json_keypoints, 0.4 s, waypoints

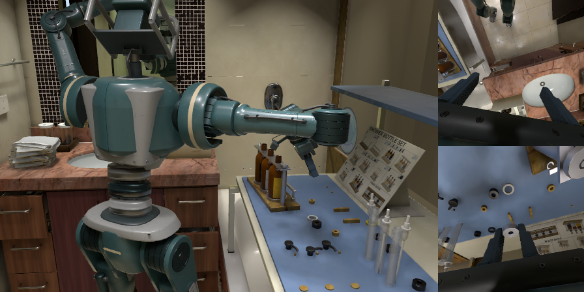R 350 -457 1042, 18 -38 -91, 90 43 0, 27. L 347 231 1414, 0 0 -100, 0 100 0, 110. Base. Camera -816 -667 1462, 87 41 -28, 43 -90 0
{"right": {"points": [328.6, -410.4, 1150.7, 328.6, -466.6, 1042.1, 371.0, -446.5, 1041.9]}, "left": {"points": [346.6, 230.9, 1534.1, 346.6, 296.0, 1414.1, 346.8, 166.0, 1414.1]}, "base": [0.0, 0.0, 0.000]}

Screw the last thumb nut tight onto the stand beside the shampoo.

{"right": {"points": [383.1, -363.7, 1182.8, 412.5, -408.7, 1073.9, 434.9, -379.2, 1074.1]}, "left": {"points": [346.3, 230.8, 1534.2, 346.3, 295.8, 1414.2, 346.5, 165.8, 1414.2]}}
